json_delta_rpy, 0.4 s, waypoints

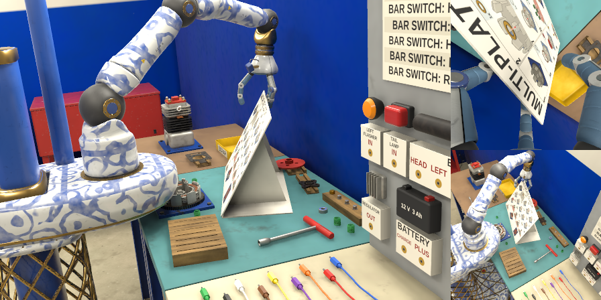R 562 237 1040, -13 2 -99, -19 98 4, 83, tips 0 -47 147, 54 31 146, -34 20 147. Base. Camera 25 -1279 1355, 25 93 -28, 96 -28 -9

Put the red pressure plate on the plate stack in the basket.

{"arm": {"position": {"x": -0.9, "y": 0.8, "z": 2.7}, "rotation": {"roll": 0.6, "pitch": 0.7, "yaw": 0.8}, "grip": 0.44, "thumb": {"thumb_x": 0.0, "thumb_y": 18.9, "thumb_z": 0.1}, "index": {"index_x": 0.1, "index_y": 0.2, "index_z": -0.1}, "middle": {"middle_x": 11.2, "middle_y": -6.5, "middle_z": 0.1}}, "base": {"forward": -0.1, "left": 0.0, "turn_left": 0.0}}
